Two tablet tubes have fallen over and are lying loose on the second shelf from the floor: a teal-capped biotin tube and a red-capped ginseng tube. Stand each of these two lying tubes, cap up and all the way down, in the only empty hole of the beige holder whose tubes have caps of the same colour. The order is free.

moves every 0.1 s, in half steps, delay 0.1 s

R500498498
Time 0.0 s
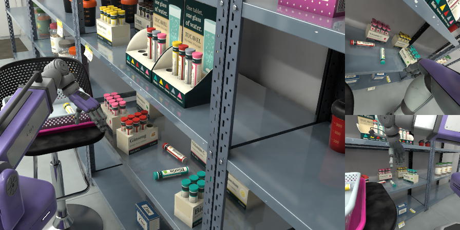C527 R429680583500600500596500472093t515490622i521603619m504605623r487605619l472601598e398634562

Rm500499500
Ri498500500m500485501r500493502l500498501
Ri496500500m500461494r500464501l501481507
Ri495500500m501442477r501442485l504457503
Rm502449466r503439464l509440482
Rm502470470r504461462l509452467
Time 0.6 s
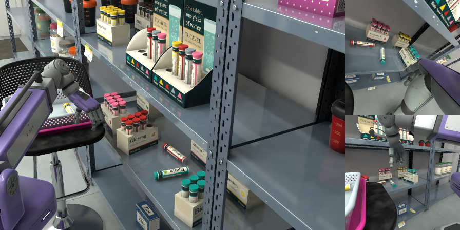C527 R429680583500600500596500472070t515490622i517603619m505548604r488548607l475559602e397634562

Rr503484472l507474470
Rm501497493r501497489l503492484
Rm500499498r500499495l502498495
R506502499498494500500t500504500i499497501r500499497l501500498
R512508501496486500500t500508500i499494502
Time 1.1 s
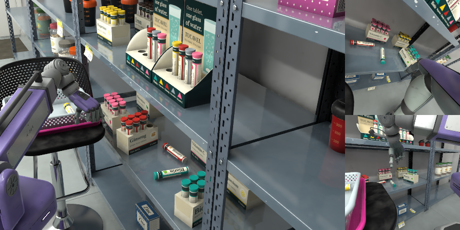C527 R429680583500600499596500473064t515491622i516603619m506536587r491532580l482532572e398635562

R522516502492478503500t500510500i499491503
R528522502490470503500t500511500i500490503
R534526503488464501500t500511500i500490502
R534526503488462499500t500511500i500490502
R534526503488462499500i500492501m500500499r500500498l501500499
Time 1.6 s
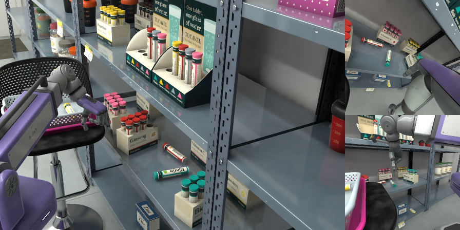C527 R436686584500599490600500499040t515507622i515588622m506536587r491531579l482533571e403639561

R536528501488462499500t500497500i500501500m500500499r500500499l501500500
R536528501490462499500t500497500i499500500m500501500
R536526503490462497500t500499500i500499500m500500501l500500501
R536528503490462495500t500503500
R538528503490462495500t500506500i500494501m500499500
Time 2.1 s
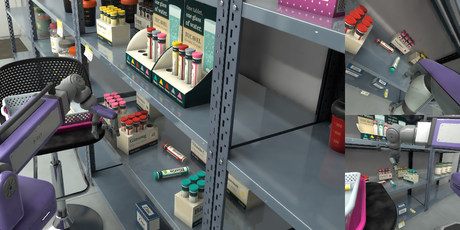C527 R446693584507598480595500532037t515508622i515584623m506536587r491532578l482532570e410645558

R536528501490462495500t500503500i500499500
R536528501492462495500i500501500
R536528501491460493500m500501500
R536528501491462493500
R534528501491462493500
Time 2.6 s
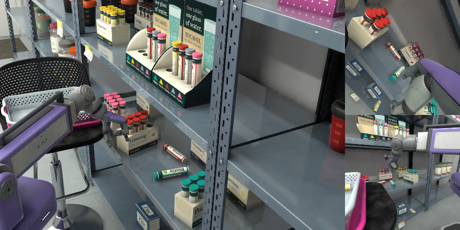C527 R455701585519595475579500562034t515511622i515584623m506536587r491532578l482532571e417652554

R534528501493462493500
R534528501493462491500
R534528501493462491500
R534528499495462488500
R532526499495462488500
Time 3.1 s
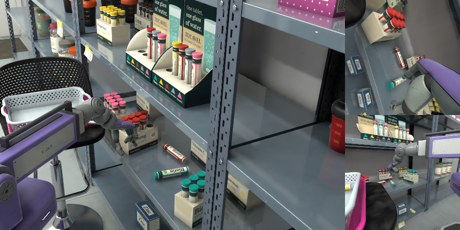C527 R465708586534591478554500584034t515511622i515584623m506537587r491532578l482532571e424659549

R530528499495462488500
R530526499497462488500
R530526499497462488500
R528524500497462488500
R526526500497462486500
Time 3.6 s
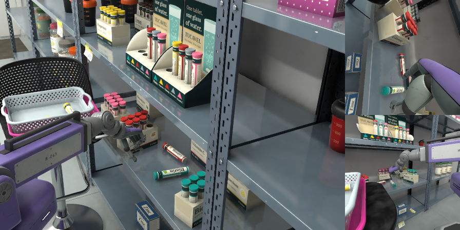C527 R473715586550586488524500597034t515511622i515584623m506537587r491532578l482532571e432667543

R526524500499462486500
R524524498501464486500
R522524500501464486500
R520522498501464484500
R518520498501466484500
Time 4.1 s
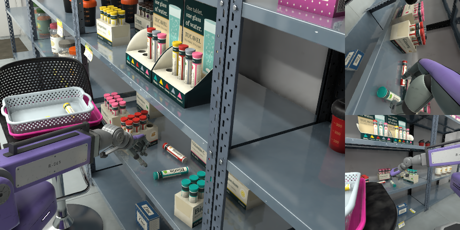C527 R479721587561579505492500600034t515511622i515584623m506537587r491532578l482532571e439674537

R516518499503468484500
R514518499505470486500
R510514499505474488500
R508510499503478490500
R504504500501486492500
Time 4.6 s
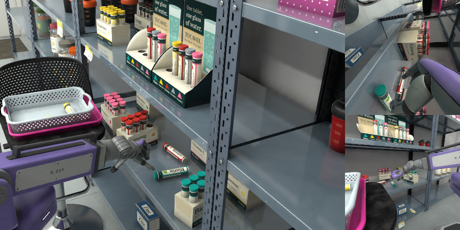C527 R482725588567571523468500595034t515511622i515584623m506537587r491532578l482532571e444680532

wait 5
R500498498
hold
hold
R500500498
R506512497
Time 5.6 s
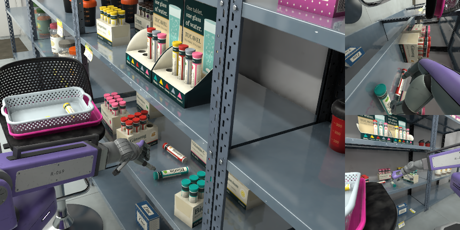C527 R482725588568569525466500594034t515511622i515584623m506537587r491532578l482532571e445681532

R510526497
R514536499
R516542499t500502500i500499500
R518544498t500506500i500496500
R518542500t500505500i500496500
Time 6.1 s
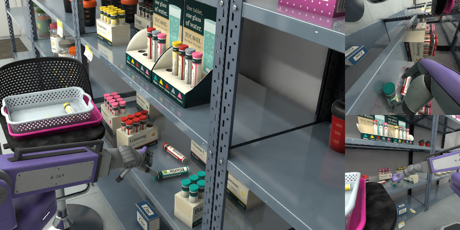C527 R486734587568569525466500594031t515513622i515583623m506537587r491532578l482532571e448689532

R514532501i500495500
R508518501i500495500
R504508500
Rt500501500
Rt500502500
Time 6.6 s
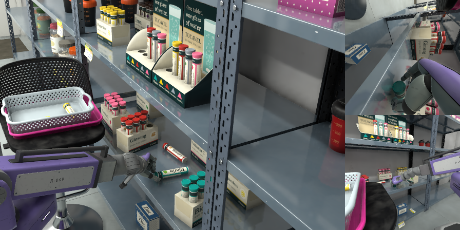C527 R488740588568569524466500594024t515517622i516576623m506537587r491532578l482532571e450693533

Rt500502500i499498500
Rt500503500i499496500
Rt500504500i500495500
Rt500505500i500494500
Rt500505500i500494500
Rt500505500i500494500
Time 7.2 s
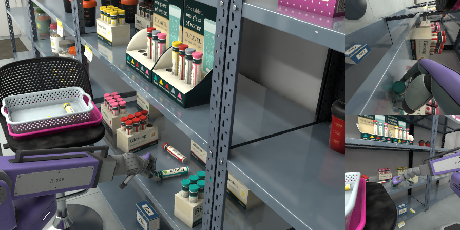C527 R488740588568569524466500594015t515523622i515569623m506537587r491532578l482532571e450693533

Rt500505499i501494499
Rt500501500i500498500
Rt500506498i501494499m500499499r500499498l501500499
Rt500510497i501490498m500498496r500499496l501499497
Rt501513496i502487497l502499496
Ri502488498m500498496r500499496l502499496
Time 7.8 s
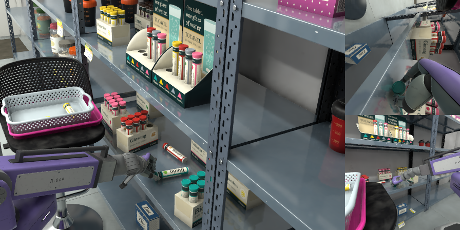C527 R488740588568569524466500594010t515525622i515565622m506535584r491531576l482531568e450693533

Rm500498496r500499496l502500496
Rm500498496r500499496l501499496
Rm500499496r500499496l501499496
Rt501512497i501490498m501499496r500499496l501499496
R500490498t501511497i501491498m501499496r500499496
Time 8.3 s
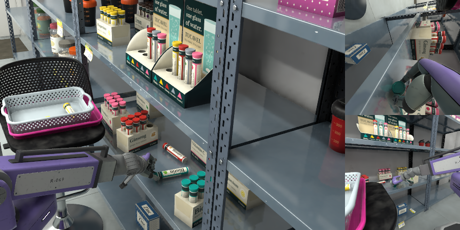C527 R488740588568569524466500594009t515525622i516564623m506533578r492529571l484530561e450693533

R500474498t501510498i501492499m500499496r500499496l500500498
R508448501t501509498i501493499m500499496r500499496l500501498
R519422506m500499496r500500496
R531406511t500509498i500494499m500500497l500501499
R541406514r500500497
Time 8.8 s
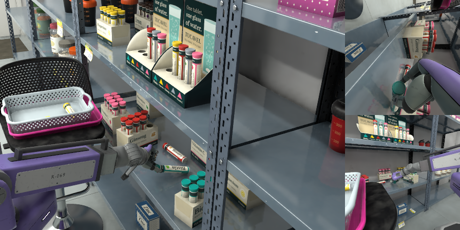C527 R492726589568569524466500594009t516524622i516564623m507532572r492528566l483531557e453682534

R550410516502504500500m500501499r500501497
R552418518502506498500t500509498i501495499l501500501
R545426512501514494500
R535436505503524490500m500500501l501500502
R526442494505532486500i501493499
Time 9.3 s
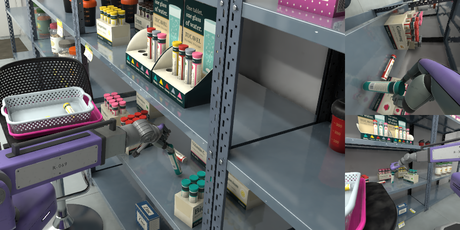C527 R503706592572568518475501597009t516525622i516566623m507533571r492529565l483531557e459667539

R525444486505534484500
R526444478502534482500t500507498
R526446472502532482500
R525452466500532482500
R525454464500532480500
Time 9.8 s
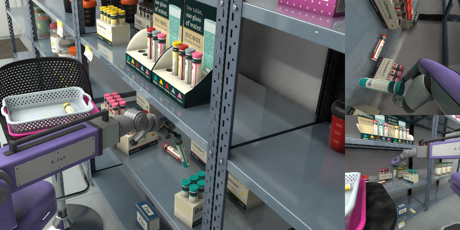C527 R511693586582557497503500600009t516524622i516565623m507532572r492529565l483531557e454660540

R525460462498532478500
R524466458496532478500
R524474456494532478500
R522480458494532478500
R523486460492532479500
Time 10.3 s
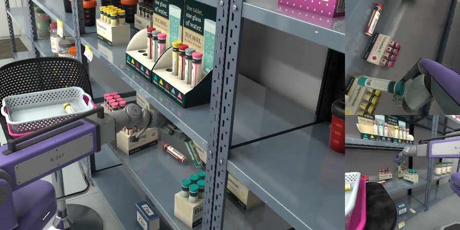C527 R517684575587542473530500595009t516524622i516565623m507532572r492529565l483531557e451659542

R521492464492534479500
R521498466490534479500
R521504468488534481500
R518506474490528483500
R513506483493522489500
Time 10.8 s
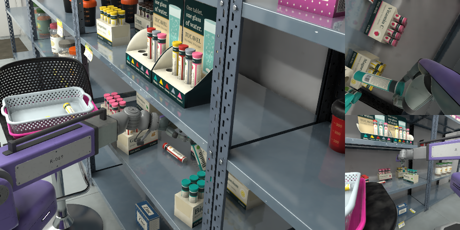C527 R523683566581525447555500584009t516524622i516565623m507532572r492529565l483531557e452665549

R505504490495514492500
hold
R500500498
R500500500498500500500
hold
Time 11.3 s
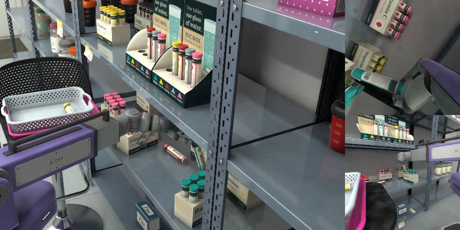C527 R524684565579521442560500580009t516524622i516565623m507532572r492529565l483531557e453667551

hold
R500498498
R501500494
R503502492
R503504490
